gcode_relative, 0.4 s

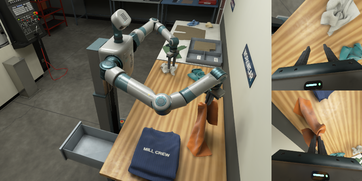R 730 -154 1132, 1 24 -97, -77 63 14, 8. L 397 449 987, 0 0 -100, 50 87 0, 60. Base. Camera 576 -1112 1941, -26 73 -63, 95 32 -2

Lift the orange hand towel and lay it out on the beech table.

T1 G91 G1 X-16.9 Y33.9 Z44.0 A4.1 B-2.0 C4.2 S4.3
